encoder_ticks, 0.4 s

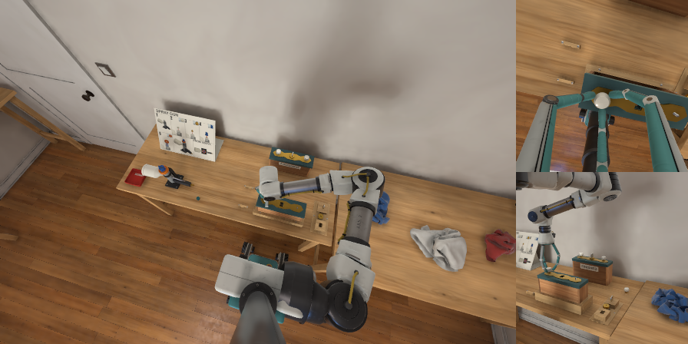R joints 87 15 -113 119 75 -71 -148, 401 68 180, 0 0 -100, -27 -96 0, 31, tips 0 -21 200, 20 11 200, -19 11 199. Torso joints 521. Base. Camera 37 12 1245, 43 12 -90, 27 -96 0
3038,2224,758,3399,2901,1245,366,31,0,-21,200,20,11,200,-19,11,199,521,0,0,2048

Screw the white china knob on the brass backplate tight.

2980,2240,812,3393,2877,1183,1041,13,0,-9,196,4,3,194,-5,2,194,522,0,0,2048
